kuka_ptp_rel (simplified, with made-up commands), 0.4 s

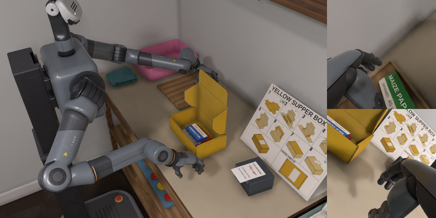R joints -53 42 12 139 30 -40 16, 341 -402 95, 13 -1 -99, 99 -1 13, 52, tips 17 12 123, 27 81 125, 6 81 124, -16 81 120. L joints 54 26 -56 60 34 -52 45, 750 112 78, 1 0 -100, -100 8 -1, 96, tips 16 17 120, 30 -110 121, 6 -111 122, -18 -112 119. Torso joints 705. Base. Camera -108 -1217 1123, 32 73 -61, 89 -45 -6

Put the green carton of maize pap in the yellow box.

R: PTP_REL {A1 -0.09, A2 -0.07, A3 -0.01, A4 0.10, A5 -0.10, A6 0.01, A7 0.00}
R: GRIP(52.8)
L: PTP_REL {A1 -0.54, A2 -3.54, A3 -1.38, A4 -6.45, A5 -0.99, A6 4.81, A7 -0.45}
